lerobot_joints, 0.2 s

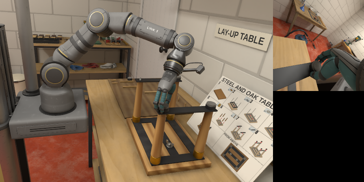R joints 2 36 -38 73 -14 88 108, 403 -290 259, 0 0 -100, -80 -60 0, 32, tips 11 17 104, 20 62 105, 5 61 105. Torso joints 583. Base. Camera 119 -835 571, 30 87 -40, 95 -29 9
{"j1.pos": 2.4, "j2.pos": 35.8, "j3.pos": -38.1, "j4.pos": 73.3, "j5.pos": -14.2, "j6.pos": 88.4, "j7.pos": 108.3, "grip.pos": 40, "thumb_x.pos": 11.2, "thumb_y.pos": 16.8, "thumb_z.pos": 104.5, "index_x.pos": 20.3, "index_y.pos": 61.6, "index_z.pos": 105.4, "middle_x.pos": 5.3, "middle_y.pos": 61.0, "middle_z.pos": 105.2, "t1.pos": 583.3, "forward.pos": 0.0, "left.pos": 0.0, "turn_left.pos": 0.0}

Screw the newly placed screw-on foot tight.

{"j1.pos": -2.3, "j2.pos": 24.4, "j3.pos": -37.0, "j4.pos": 88.5, "j5.pos": -23.9, "j6.pos": 70.9, "j7.pos": 94.8, "grip.pos": 48, "thumb_x.pos": 12.2, "thumb_y.pos": 11.8, "thumb_z.pos": 104.5, "index_x.pos": 20.3, "index_y.pos": 66.7, "index_z.pos": 105.4, "middle_x.pos": 5.3, "middle_y.pos": 66.0, "middle_z.pos": 105.2, "t1.pos": 583.3, "forward.pos": 0.1, "left.pos": -0.1, "turn_left.pos": 0.0}
